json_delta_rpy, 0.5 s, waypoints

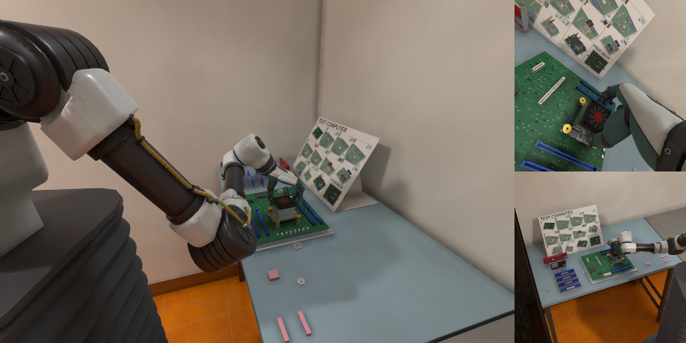R 395 -490 100, 0 0 -100, 28 -96 0, 68, tips 15 5 124, 23 88 125, 7 88 125, -10 41 64, -22 39 57. Base. Camera -286 -439 510, 91 4 -41, 2 -100 -6

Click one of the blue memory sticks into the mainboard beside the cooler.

{"arm": {"position": {"x": 0.2, "y": 0.1, "z": 21.2}, "rotation": {"roll": -0.1, "pitch": 0.0, "yaw": -0.5}, "grip": 0.54, "thumb": {"thumb_x": 0.0, "thumb_y": 11.5, "thumb_z": 0.1}, "index": {"index_x": 0.0, "index_y": -9.0, "index_z": 0.0}, "middle": {"middle_x": 0.0, "middle_y": -9.6, "middle_z": 0.0}, "ring": {"ring_x": 0.0, "ring_y": -1.1, "ring_z": 2.1}, "little": {"little_x": 0.6, "little_y": -0.6, "little_z": 2.4}}, "base": {"forward": -0.1, "left": 0.1, "turn_left": 0.0}}
